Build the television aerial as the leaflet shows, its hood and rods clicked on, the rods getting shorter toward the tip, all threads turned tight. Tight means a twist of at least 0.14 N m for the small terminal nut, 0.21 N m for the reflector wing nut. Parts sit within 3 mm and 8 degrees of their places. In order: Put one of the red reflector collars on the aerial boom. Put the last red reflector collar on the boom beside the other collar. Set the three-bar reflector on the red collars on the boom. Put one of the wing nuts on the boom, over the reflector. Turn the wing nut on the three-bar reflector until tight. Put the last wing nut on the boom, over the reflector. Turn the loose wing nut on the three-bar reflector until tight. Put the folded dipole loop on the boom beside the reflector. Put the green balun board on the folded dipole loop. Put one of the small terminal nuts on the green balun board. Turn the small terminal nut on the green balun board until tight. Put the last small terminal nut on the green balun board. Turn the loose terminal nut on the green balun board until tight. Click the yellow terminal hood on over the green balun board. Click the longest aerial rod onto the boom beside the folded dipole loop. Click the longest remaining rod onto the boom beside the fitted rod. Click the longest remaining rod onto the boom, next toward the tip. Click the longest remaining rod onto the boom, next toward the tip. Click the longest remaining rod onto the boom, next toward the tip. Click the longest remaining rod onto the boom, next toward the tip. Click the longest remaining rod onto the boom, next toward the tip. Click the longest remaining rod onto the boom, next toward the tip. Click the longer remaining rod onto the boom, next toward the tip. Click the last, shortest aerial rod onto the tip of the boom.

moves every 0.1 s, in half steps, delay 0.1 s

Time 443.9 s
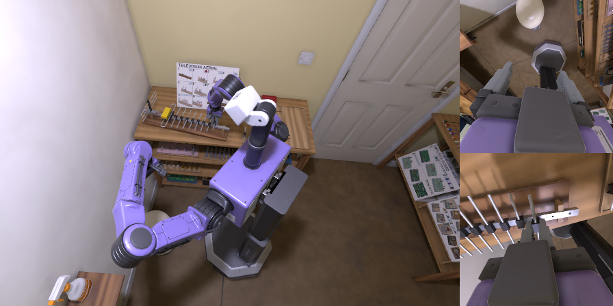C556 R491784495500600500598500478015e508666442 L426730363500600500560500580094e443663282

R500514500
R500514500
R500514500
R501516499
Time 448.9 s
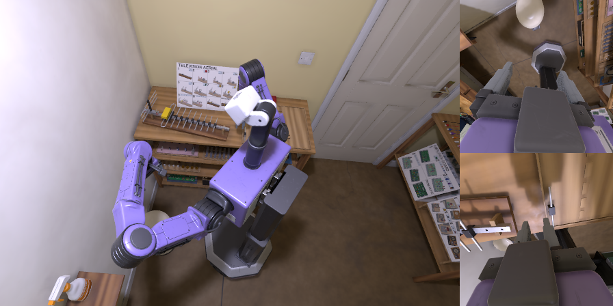C556 R533788489500600500600500491029e530655455 L426730363501600500560499580094e443663282

R543540492
R521524496
hold
hold
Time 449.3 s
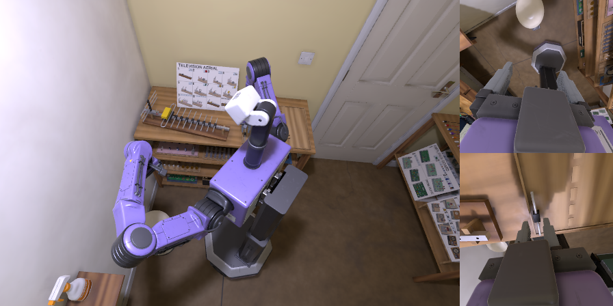C556 R541794488500600499600500493029e538659465 L426730363500600500560500580094e443663282

hold
hold
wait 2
R499512501
R499522504501502501500
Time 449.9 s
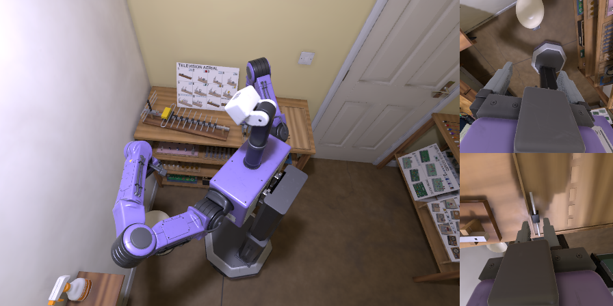C556 R541794488500600500600500493029e538659465 L426730363500600500560500580094e443663282

R500534503
R500538503
R501536501
R500528500
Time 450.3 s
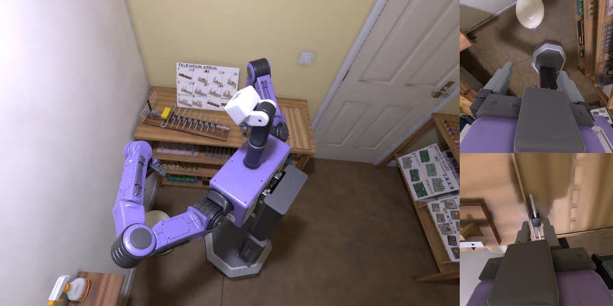C556 R541798489500600500600500493029e539662468 L426730363500600500560500580094e443663282

R499520499
R500512500
hold
hold
